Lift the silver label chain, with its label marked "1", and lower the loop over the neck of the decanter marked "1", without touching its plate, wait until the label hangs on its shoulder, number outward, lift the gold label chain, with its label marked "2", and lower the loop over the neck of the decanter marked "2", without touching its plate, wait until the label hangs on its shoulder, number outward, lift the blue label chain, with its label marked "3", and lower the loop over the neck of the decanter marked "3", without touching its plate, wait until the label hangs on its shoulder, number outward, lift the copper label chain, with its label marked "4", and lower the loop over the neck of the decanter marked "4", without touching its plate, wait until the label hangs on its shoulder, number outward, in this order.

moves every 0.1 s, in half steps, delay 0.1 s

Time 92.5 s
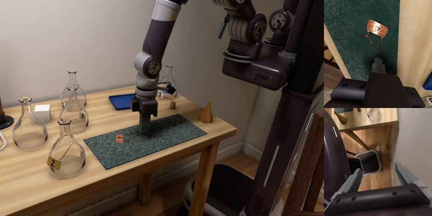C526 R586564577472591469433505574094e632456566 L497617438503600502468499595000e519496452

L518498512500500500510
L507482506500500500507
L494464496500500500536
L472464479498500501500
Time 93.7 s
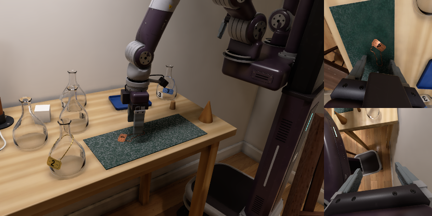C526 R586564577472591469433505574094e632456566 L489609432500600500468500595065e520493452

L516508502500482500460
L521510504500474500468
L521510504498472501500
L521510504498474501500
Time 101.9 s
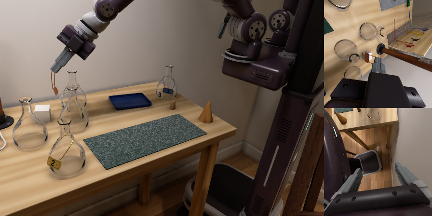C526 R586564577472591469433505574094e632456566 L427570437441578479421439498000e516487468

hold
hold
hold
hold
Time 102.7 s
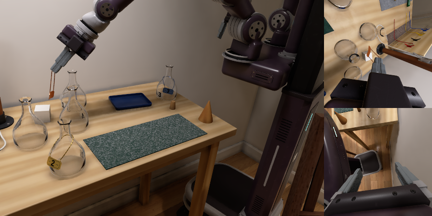C526 R586564577472591469433505574094e632456566 L427570437441578479421439498000e516487468

hold
hold
hold
hold
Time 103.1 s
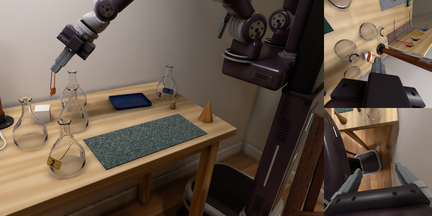C526 R586564577472591469433505574094e632456566 L427570437441578479421439498000e516487468

hold
hold
hold
hold
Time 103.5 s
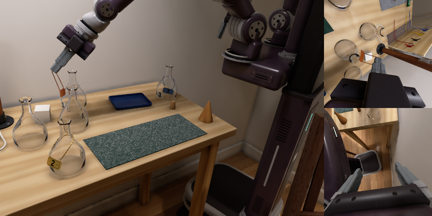C526 R586564577472591469433505574094e632456566 L427570437441578479421439498000e516487468

hold
hold
hold
hold
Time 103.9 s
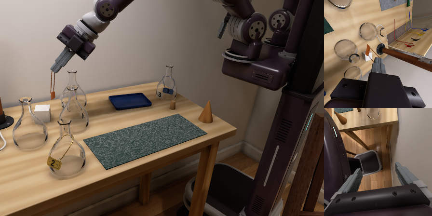C526 R586564577472591469433505574094e632456566 L427570437441578479421439498000e516487468

hold
hold
hold
hold
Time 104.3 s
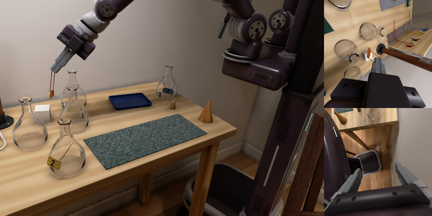C526 R586564577472591469433505574094e632456566 L427570437441578479421439498000e516487468

hold
hold
hold
hold
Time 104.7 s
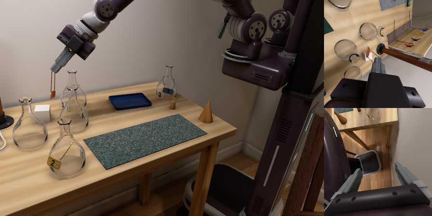C526 R586564577472591469433505574094e632456566 L427570437441578479421439498000e516487468

hold
L508496503
L525498507
L540500513
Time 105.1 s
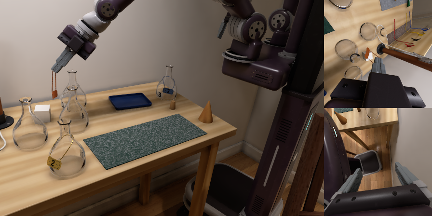C526 R586564577472591469433505574094e632456566 L428570437441578480421439498000e516486468

L551500513499500498500
L554502510500500496500
L551510507502500495500
L548518506501500493500
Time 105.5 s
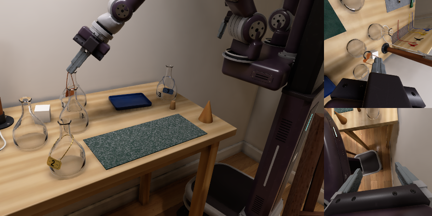C526 R586564577472591469433505574094e632456566 L439571440442579479420440498000e521481469

L545528505501498493500
Re500502500 L541534504503498492500e496498495
L532540504503500492500e490508491
L523546503501500493500e485518491
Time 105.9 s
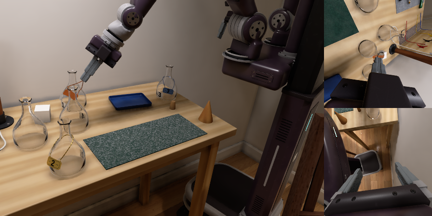C526 R586564577472591469433505574094e632456566 L447577441446582480417444497000e523479469

L516546502502500495500e483524492
L509538501e483524492
L504522500e490516498
L503504501500500500500e497506497
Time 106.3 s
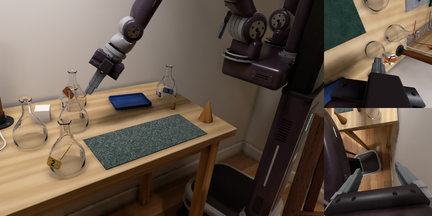C526 R586564577472591469433505574094e632456566 L450587441449584481415448496000e519484467

Le499500498
hold
hold
hold
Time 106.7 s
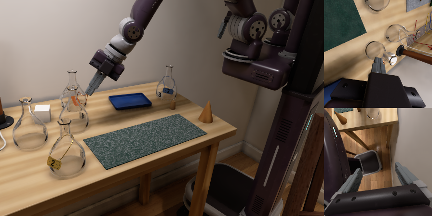C526 R586564577472591469433505574094e632456566 L450588441449584481415448496000e519484467

hold
hold
hold
hold
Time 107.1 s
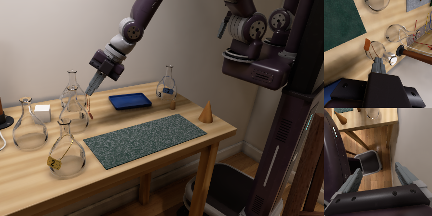C526 R586564577472591469433505574094e632456566 L450588441449584481415448496000e519484467

hold
hold
hold
hold
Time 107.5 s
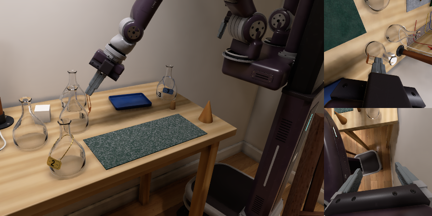C526 R586564577472591469433505574094e632456566 L450588441449584481415448496000e519484467

hold
hold
hold
hold
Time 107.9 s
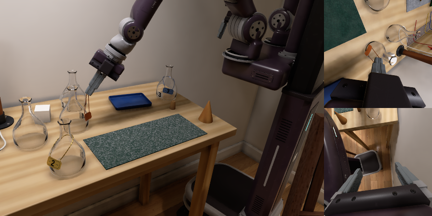C526 R586564577472591469433505574094e632456566 L450588441449584481415448496000e519484467

hold
hold
hold
hold
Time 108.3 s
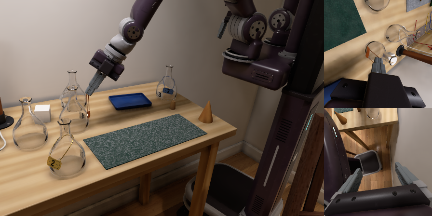C526 R586564577472591469433505574094e632456566 L450588441449584481415448496000e519484467

hold
hold
hold
hold
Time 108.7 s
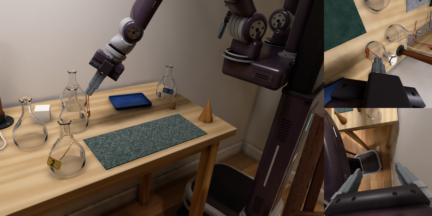C526 R586564577472591469433505574094e632456566 L450588441449584481415448496000e519484467

hold
hold
hold
hold
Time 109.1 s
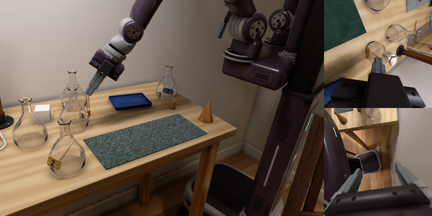C526 R586564577472591469433505574094e632456566 L450588441449584481415448496000e519484467

hold
hold
hold
hold
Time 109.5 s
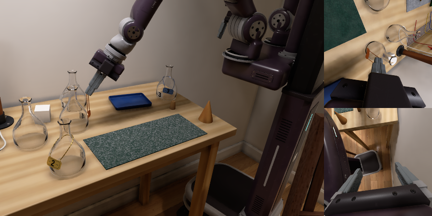C526 R586564577472591469433505574094e632456566 L450588441449584481415448496000e519484467

hold
hold
hold
hold
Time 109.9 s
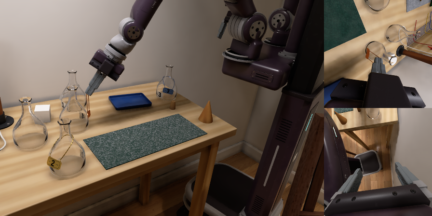C526 R586564577472591469433505574094e632456566 L450588441449584481415448496000e519484467

hold
hold
hold
L503490501502498499500
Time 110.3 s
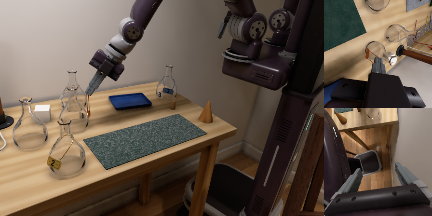C526 R586564577472591469433505574094e632456566 L450588441449584481415448496000e519484467

L503478501504496498500
L503462501507494495500
L503446501508490492500
L502430499511486491500
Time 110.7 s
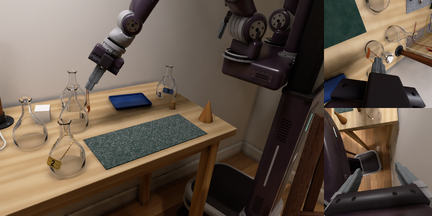C526 R586564577472591469433505574094e632456566 L450582441452586482414450491000e521482468

L499418498514484487500
L490416498514484487500
L478422494511486491500
L461436490508488494500
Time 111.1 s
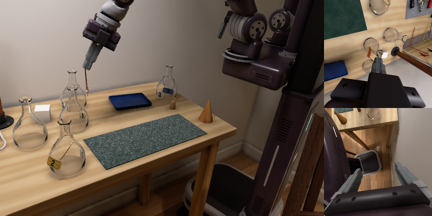C526 R586564577472591469433505574094e632456566 L449565441461591486412459476000e525475469

L449452487506490498500
L439474485502494504500
L435494484498498510500
L444512485496498515500
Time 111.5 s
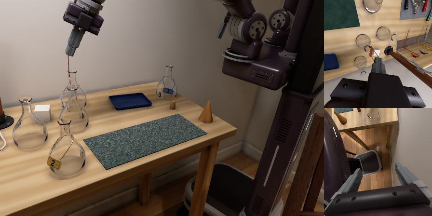C526 R586564577472591469433505574094e632456566 L438557438463592487413461470000e520480468

L456524488493500520500
L471534493492500523500
L485540496492500523500
L497536497493500520500
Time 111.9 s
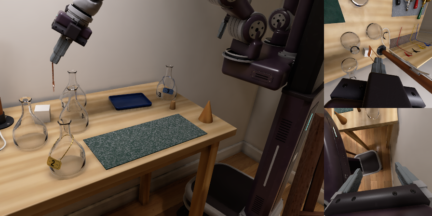C526 R586564577472591469433505574094e632456566 L427564435451585482420448471000e515486467

L502532499494500518500
L504522500495500513500
L504514500497500508500
L503506501
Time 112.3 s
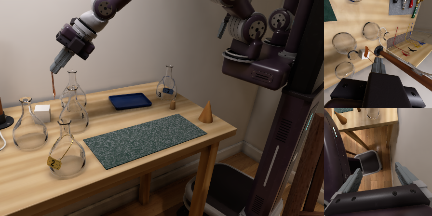C526 R586564577472591469433505574094e632456566 L427570435442578479426438473000e515487467

hold
hold
hold
hold
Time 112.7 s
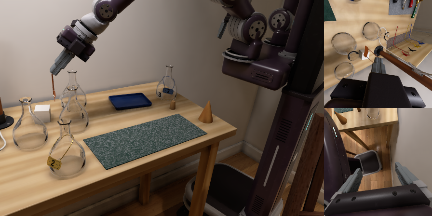C526 R586564577472591469433505574094e632456566 L427571435441578479427437473000e515487467

hold
hold
hold
hold
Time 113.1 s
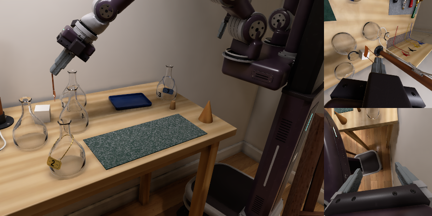C526 R586564577472591469433505574094e632456566 L427571435441578479427437473000e515487467

hold
hold
hold
hold
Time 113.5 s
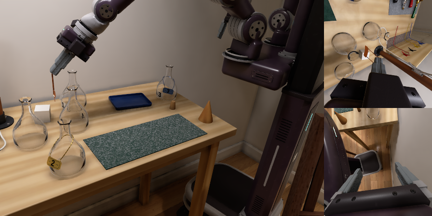C526 R586564577472591469433505574094e632456566 L427571435441578479427437473000e515487467

hold
hold
hold
hold
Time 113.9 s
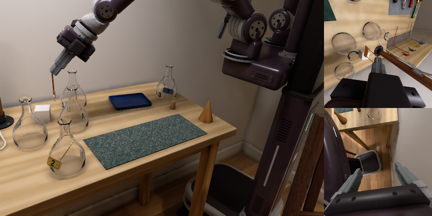C526 R586564577472591469433505574094e632456566 L427571435441578479427437473000e515487467

hold
hold
hold
hold
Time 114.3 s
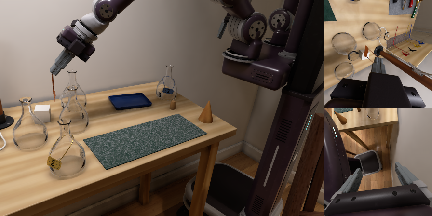C526 R586564577472591469433505574094e632456566 L427571435441578479427437473000e515487467

hold
hold
hold
hold
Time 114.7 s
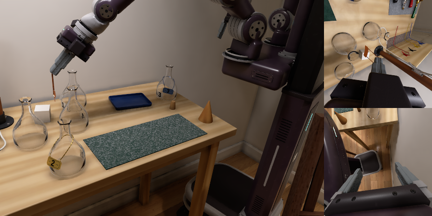C526 R586564577472591469433505574094e632456566 L427571435441578479427437473000e515487467

hold
hold
hold
hold
hold
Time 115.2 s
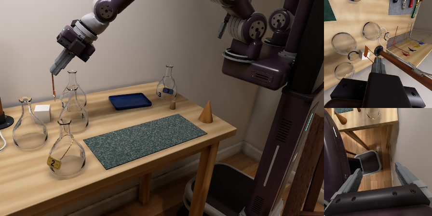C526 R586564577472591469433505574094e632456566 L427571435441578479427437473000e515487467

hold
hold
hold
hold
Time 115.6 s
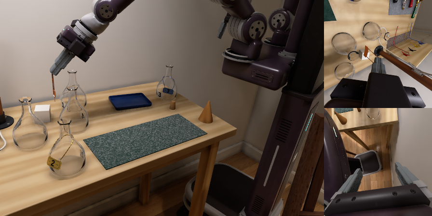C526 R586564577472591469433505574094e632456566 L427571435441578479427437473000e515487467

hold
L504498500
L515500504
L528500510
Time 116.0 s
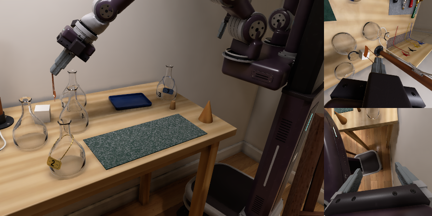C526 R586564577472591469433505574094e632456566 L427571435441578479427437473000e515487467

L533498512500502500500
L533498510
L533500510499500498500
L533500510
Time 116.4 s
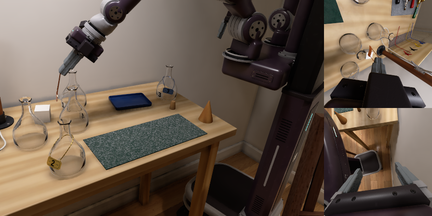C526 R586564577472591469433505574094e632456566 L433571437441578479427437474000e518483467

L531502511501500497500
L531506513
L531508511502500495500
L527508508
